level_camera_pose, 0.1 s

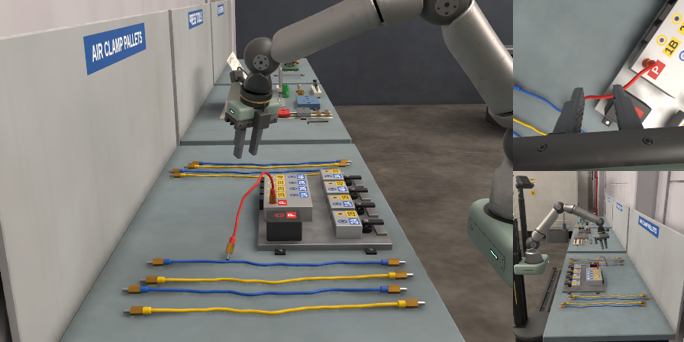R -30 337 1231, -18 95 24, 80 0 60, 32. Base. Camera 552, -1 30 95, 100 2 0
R492584558482595524580500560032 B500500500

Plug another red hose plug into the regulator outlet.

R488589550492597523594500533032
